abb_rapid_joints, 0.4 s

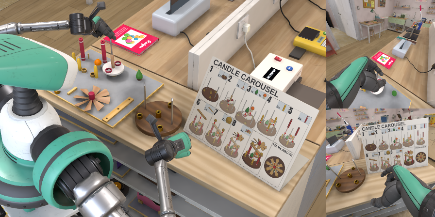R joints 17 65 -34 139 -153 52 -83, 423 -106 124, 18 65 -74, 97 -26 1, 51, tips 15 1 124, 15 92 126, 6 44 74, -10 40 66, -21 39 60. L joints 92 83 -86 118 42 -70 125, 546 386 238, 60 -24 -77, -38 -93 0, 4, tips 15 -33 124, 16 -60 126, 6 -44 71, -10 -41 62, -21 -40 57. Torso joints 304. Base. Camera -289 -935 1277, 47 57 -68, 77 -64 -1
T_ROB_R: MoveAbsJ [17.4,64.6,-34.3,138.5,-152.6,51.5,-83.1], vmax, fine, tool0;
T_ROB_R: g_MoveTo 51.5;
T_ROB_R: Set_thumb [15.4,1.2,124.3];
T_ROB_R: Set_index [15.2,91.7,125.8];
T_ROB_R: Set_middle [6.2,43.7,74.3];
T_ROB_R: Set_ring [-9.7,40.1,66.3];
T_ROB_R: Set_little [-21.4,39.1,59.8];
T_ROB_L: MoveAbsJ [92.1,82.7,-86.1,118.2,42.5,-70.2,125.5], vmax, fine, tool0;
T_ROB_L: g_MoveTo 3.6;
T_ROB_L: Set_thumb [14.8,-33.2,124.2];
T_ROB_L: Set_index [15.8,-59.7,125.7];
T_ROB_L: Set_middle [6.4,-43.9,71.1];
T_ROB_L: Set_ring [-9.5,-41.2,61.9];
T_ROB_L: Set_little [-21.5,-40.0,56.6];
Set_torso [304.3];
Set_base [0.0,0.0,0.0];

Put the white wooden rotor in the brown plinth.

T_ROB_R: g_MoveTo 51.1;
T_ROB_R: Set_thumb [15.4,1.3,123.8];
T_ROB_R: Set_index [15.3,91.9,125.8];
T_ROB_R: Set_middle [6.2,44.0,74.7];
T_ROB_R: Set_ring [-9.8,39.4,65.9];
T_ROB_R: Set_little [-20.8,39.1,60.3];
T_ROB_L: MoveAbsJ [87.5,84.4,-87.9,114.4,37.9,-65.7,129.3], vmax, fine, tool0;
T_ROB_L: g_MoveTo 23.1;
T_ROB_L: Set_thumb [14.8,-20.5,124.6];
T_ROB_L: Set_index [14.8,-73.4,126.0];
T_ROB_L: Set_middle [6.4,-43.9,74.0];
T_ROB_L: Set_ring [-10.0,-41.2,64.8];
T_ROB_L: Set_little [-21.5,-40.0,59.1];
Set_base [-0.2,-0.1,0.0];
